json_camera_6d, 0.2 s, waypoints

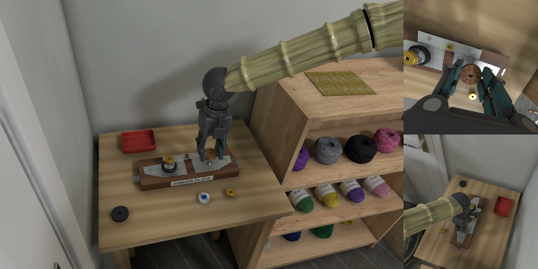R 26 49 865, -8 74 66, 97 -11 24, 42. Base. Camera 1512, 7 -75 -66
{"arm": {"position": [0.026, 0.049, 0.865], "rotation": [-0.248, -0.660, 0.709, 0.966, -0.108, 0.236], "gripper": 0.042}, "base": [0.000, 0.000, 0.000]}

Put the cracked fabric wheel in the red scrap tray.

{"arm": {"position": [-0.001, 0.022, 0.857], "rotation": [-0.258, -0.654, 0.711, 0.963, -0.118, 0.241], "gripper": 0.038}, "base": [0.000, 0.000, 0.000]}
